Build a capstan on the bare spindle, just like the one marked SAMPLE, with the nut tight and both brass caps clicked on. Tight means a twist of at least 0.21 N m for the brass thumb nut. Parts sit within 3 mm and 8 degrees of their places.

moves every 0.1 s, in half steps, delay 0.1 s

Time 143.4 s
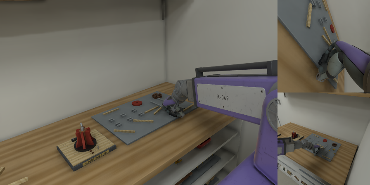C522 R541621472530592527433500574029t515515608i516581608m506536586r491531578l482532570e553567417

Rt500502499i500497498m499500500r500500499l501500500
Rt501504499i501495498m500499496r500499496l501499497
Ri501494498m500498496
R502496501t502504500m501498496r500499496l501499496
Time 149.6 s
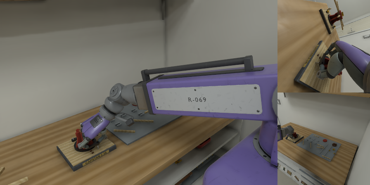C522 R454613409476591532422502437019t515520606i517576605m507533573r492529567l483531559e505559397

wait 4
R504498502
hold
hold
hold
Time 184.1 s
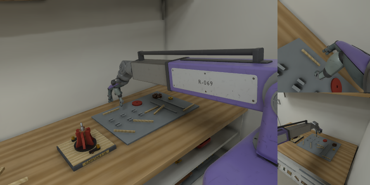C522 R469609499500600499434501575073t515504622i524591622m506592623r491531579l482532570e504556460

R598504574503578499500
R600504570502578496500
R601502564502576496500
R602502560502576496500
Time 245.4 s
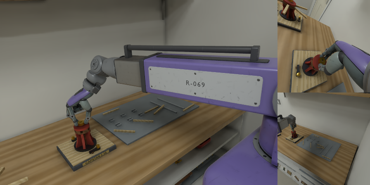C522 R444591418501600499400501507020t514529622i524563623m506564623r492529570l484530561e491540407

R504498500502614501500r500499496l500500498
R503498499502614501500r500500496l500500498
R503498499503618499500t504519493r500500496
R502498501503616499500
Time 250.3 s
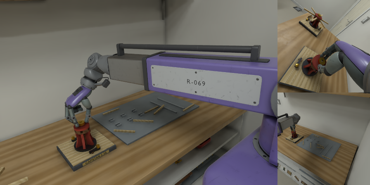C522 R444591418500600500416500446025t515525622i524564623m506565623r492531578l481532570e484540419

Rt500502500i499500500
Rt501509498i499497499m500496499r500500498l501500499
Rt502517495i499493498m500492497r500499496l502499496
Rt501511497i499495499m500494499r500499496
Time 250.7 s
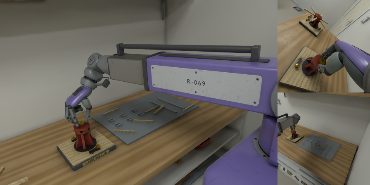C522 R444591418500600500416500446022t515527622i523564623m506564622r492531577l482532570e484540419

R503496499500504500500t501512496i499494498m500494498r500499496l502499496
R503496499500526500500t501513496i499493498r500499496l502500496
R503498499500554500500t501515496i499491498m500492497r500499496l501500496
R503498499500582500500r500499496l501499496
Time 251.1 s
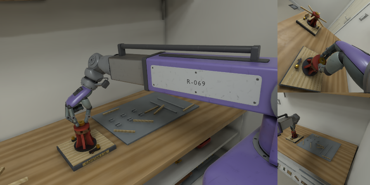C522 R444591418500600500410500456020t515528621i524563622m506564623r492530573l484531564e485540418

R504498500500602500500t502516495m499491497r500499496l500499496
R504498500502612501500t503518494i499491498m499490496r500499496
R504498502502614501500t503520493i498490497m499489495r500499496
R502498501502614501500t503519493i498489497r500499496l501501498
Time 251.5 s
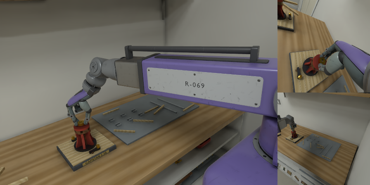C522 R444591418501600499403501524019t514529622i524563623m506564623r492529568l483530559e492540403

R502498501502614501500m499488495r500500496
R504498500502616501500
R504498500503614499500
R504498502503614499500
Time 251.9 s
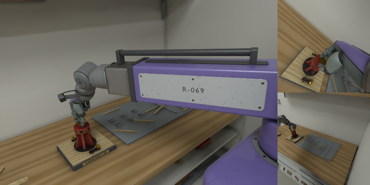C522 R444591418499600499447501585019t515530621i524563623m506564622r492528565l484531557e486540386

R504498502503616499500
R504498500501616498500
R504498500501616498500
R503498499499614497500
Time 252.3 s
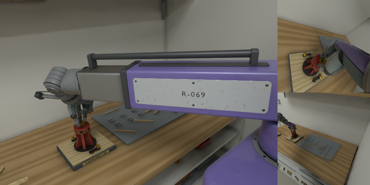C522 R444591418499600500523500597019t516529622i524563623m506563622r492528565l484531557e468540381

R503498499499612497500t501514495i498491498m500492497
R504498500499596497500t500505498i499497499m500497499r500500499
R504496500499576497500t500499500i500501500m500501500r499500500
R503496499498544499500r499500500
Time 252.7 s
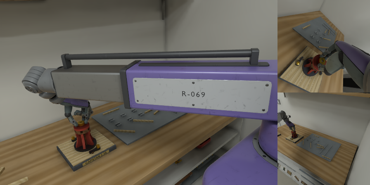C522 R444592418499600501581500559021t516527622i524563623m506564622r492528565l484531557e449540388

R503498499498518499500i500501500m500501500r500500499
R503498499t501500500i500501500m500501500r501500500
R503498499500500500500t500498500i500503500m500503500
Rt500494500i500508500m500506500r500500503l500500502
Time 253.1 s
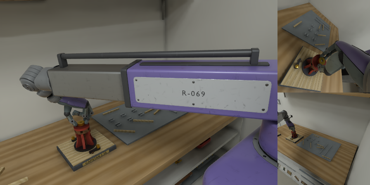C522 R444591418500600500588500547024t516527622i524565623m506566623r493528566l484531557e445540392

Rt499495500m500506500r499501505l499500505
R502498501t499498500i500504500r499501505l499501510
R502498501500492500500
R502498501500468500500r499501503l500501504
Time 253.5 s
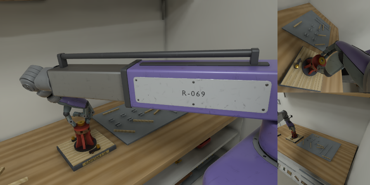C522 R444591418500600500588500547035t515522622i524572623m506572623r492529572l483531564e445540392

R503498499500440500500r499501503l500501502
R503498499500414500500m501500500r500501503l500501502
R503498499502396501500r500501503l500501502
R503498499502386501500r500501503l500501502
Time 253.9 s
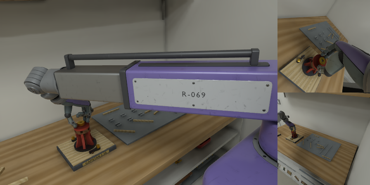C522 R444592418500600500559500581035t515522622i524572623m506572623r492530576l482532567e452540386

R504496500501384503500l500500502
R504496500501386503500l500500503
R504498500501384503500
R503498499501384503500
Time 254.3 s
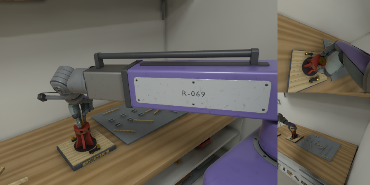C522 R444591418501600500485501599035t515522622i524572623m507572623r492531578l482532570e472540381

R503498499501384503500
R503496499501386503500
R504496502499386502500
R503496503499386502500
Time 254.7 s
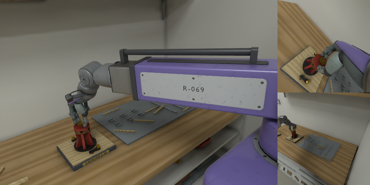C522 R444592417501600500419501558035t515522622i524572623m507572623r491531579l482532570e488540389

R503498503498386504500
R502498501498384504500
R502496501497388503500
R502496501497404501500
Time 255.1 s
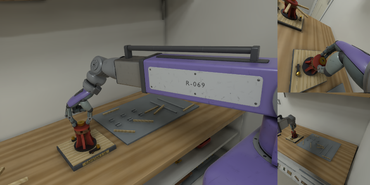C522 R444592417501600502401501485035t515522622i524572623m507572623r491531579l482532570e491540406

R503496503497428501500t500502500i500498500m500498500
R502498501497460501500t500505500i500495500m500495500
hold
Rt500504500i500495500m500495500
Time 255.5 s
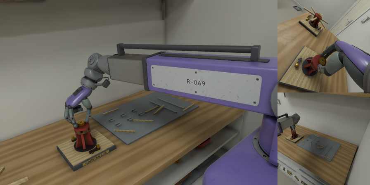C522 R444591418500600501416500446028t515526622i524569623m507569623r491531579l482532570e485540419

Rt500501500i500495500m500495500
Rt500499500i500495500m500495500
Ri500495499m499500500
Ri500495499m500501500
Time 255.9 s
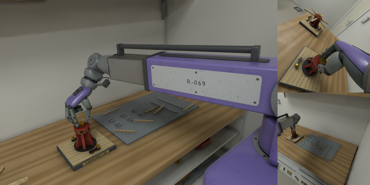C522 R444591418500600500416500446023t515526622i524563623m506565623r491531579l482532570e484540419

Rt501506499i499498500m500497499r500500499
Rt501513497i498494499m500492498r500499496l501499497
R504498502500508500500l502499496
R504498502500530500500t501514496i499492498m499492497r500499496
R504498502500558500500t501514495r500499496l502499496
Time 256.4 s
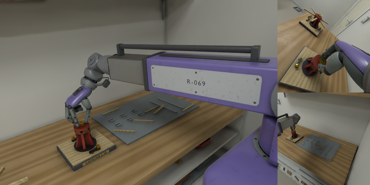C522 R444591418500600500416500446020t515528622i523562623m507564623r492531577l482532569e485541419

R504498502500588500500t501516495i499491498m499491496r500499496l501499496
R503498499500604500500t501517494i498490497m500490496r500499496l501499496
R503498499502614501500t501518493i498489497m500489495r500499496l501499496
R504498500502616501500r500499496
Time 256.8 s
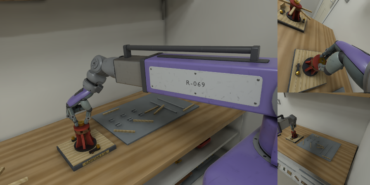C522 R444592418501600499400501497019t515529621i524562623m506564623r492530572l484530563e491540407

R504498500502616501500m499488495r500499496l500500498
R504498502502614501500t503517494r500499496
R504498502503614499500
R504498500503616499500r500500496l500501499
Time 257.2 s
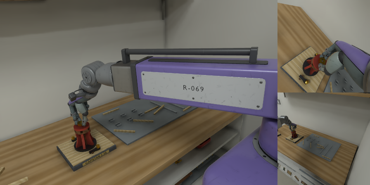C522 R444592418500600499427501568019t515530621i524562623m506564623r492528568l484530559e489540389

R504498500503618499500
R504498500501616498500
R504498500501616498500
R503498499499616497500t500518494r500501497l501501500
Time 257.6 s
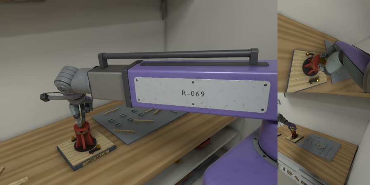C522 R444592418498600500497500600019t516529621i524562623m506564623r492528565l483530557e472540381

R503498499499614497500
R503496499499608497500t500512496i498493498m500493497r500500499
R503496499499594497500t501503499i500498499m500498499r500499501l500499501
R503496499499570497500t501500500i500501500m500501500
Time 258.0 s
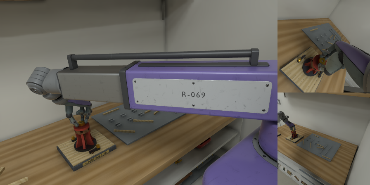C522 R444592418499600500562501579019t515529621i524562623m506563623r492529564l483531556e452540386

R503496499498538499500t501499500
R503498499500514500500i500501500
Rt500499500i500501500m500500499
R503498499t500496500i500504500m500503500
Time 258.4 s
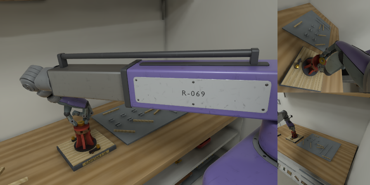C522 R444591418500600500588500547023t516527622i525564623m506566623r493528566l483530557e445540392

Rt500494500i500508500m500508500r499501504l500500504
Rt499496500i499507500m500507500r499501506l500501508
R502498501500498500500t499499500m500504500l500501506
R502498501500478500500r500501503
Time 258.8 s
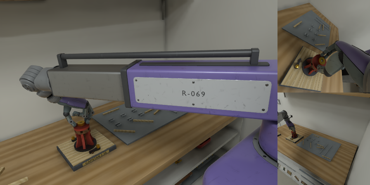C522 R444592418500600500588500547034t516522622i524571623m506572623r492529570l483530561e445541392

R503498499500450500500r500501503l500500505
R504498500500418500500r500501503
R503498499500392500500r500501503l500500504
R503498499500378500500r500501503
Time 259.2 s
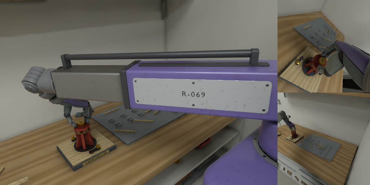C522 R444592418500600500570500571035t515523622i524572623m506573623r492530575l482530567e451541386

R503498499501374503500l500501502
R504498500501374503500
R505498498501372503500
R503496499501374503500l500501501
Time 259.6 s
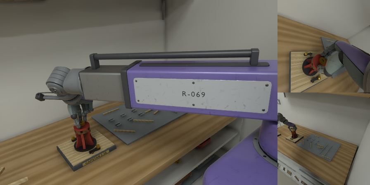C522 R444592418501600499493501600035t515523622i524572623m506573623r492531578l482531569e472540381

R503496499501378503500l500501501
R504496502500378504500l500501501
R505498503498378504500
R503496503498378504500
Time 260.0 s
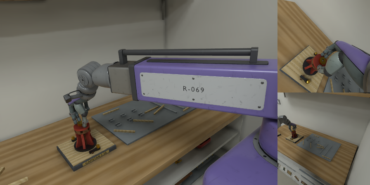C522 R444592417502600500420502560035t515523622i524572623m506573623r492531578l482532570e489540390

R501496503498376504500
R501496503498384504500
R501496503498400504500
R502496501497430501500t500503500i500498500m500497500
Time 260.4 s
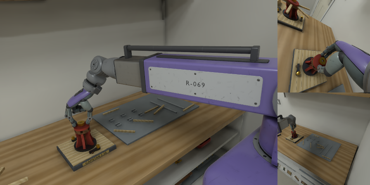C522 R444592418501600501400501493035t515523622i524572623m506573623r492531578l482532570e490540409

R502496501497464501500t500504500i500496500m500495500
Rt500504500m500495500
Rt500504500i500496500m500495500
Rt500503500i500496500m500495500
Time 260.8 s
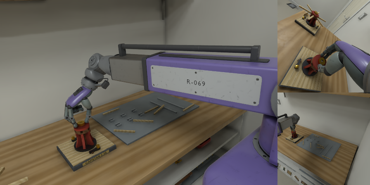C522 R444591418500600501412500453028t515526622i524569623m506569623r492531578l482532570e486540417

Rt500501500i500496500m500495500
Rt500498500i500496500m500495500
Ri500496500m500500499
Ri500495499m500501499
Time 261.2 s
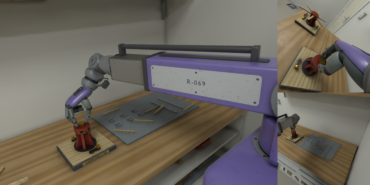C522 R444591418500600500412500453023t515527622i524565623m506565623r492531578l482532570e486540417

Rt500501500i500499500m500498499
Rt500509498i499497499m500494499r500500498l501500499
R504498500t501513497i499495499m500492498r500499496l501499496
R504498500500516500500t501510497l502499496
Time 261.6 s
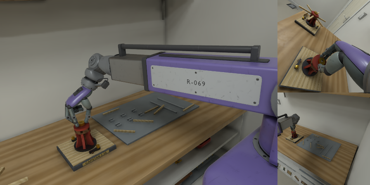C522 R444591418500600500412500453021t515528622i524563623m506564623r492531577l482532569e486540417

R504498500500544500500t501511497i499494499m499492497r500499496l502499496
R504500500500576500500t501513496i499493498m499491496r500499496l501499496
R504500500500602500500t501515495i499492498m499489496r500499496l501499496
R504500500500618500500t502517495i499491498r500499496l501499496
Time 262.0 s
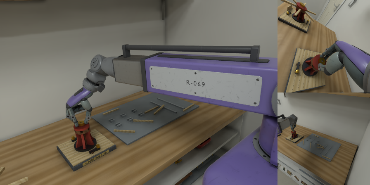C522 R444592418500600500401500487019t515529621i524562623m506564623r492530573l483531564e489540411

R504498500502624501500t502518493i498490497m500487495r500499496l501500497
R503498499502624501500t502518494r500499496l500500497
R503500499502622501500t501517494i498489497r500499496
R503500499503622499500r500499496l500501498
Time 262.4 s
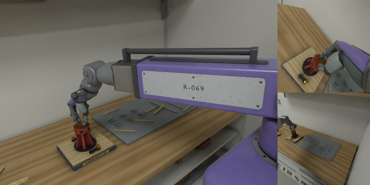C522 R444592418500600499424501565019t516530621i524563623m507564623r492528568l484530559e490540392

R503498499503624499500
R503498499503628499500
R503500499501630498500r500501498
R503498499501628498500
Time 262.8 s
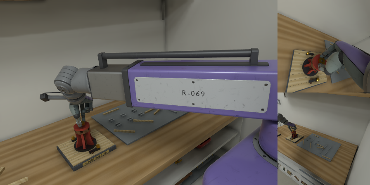C522 R444592418499600500499500600019t516529621i524563623m507564623r492528566l483531557e475540381

R503498499501626498500
R503498499499620497500t501511497i499494499m499492497
R503498499499604497500t500502500i500499500m500499500r500499500
R503498499499576497500t500499500i500501500m500501500
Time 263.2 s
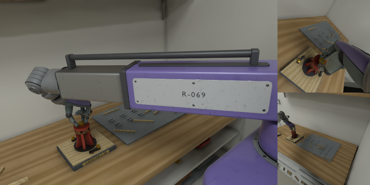C522 R444592418499600501574501568020t515529622i524562623m507564623r492528565l483531557e452540385

R503498499499540497500
Ri500501500m500501500
Rt501500500i500502500
Rt501496500i500505500m500504500
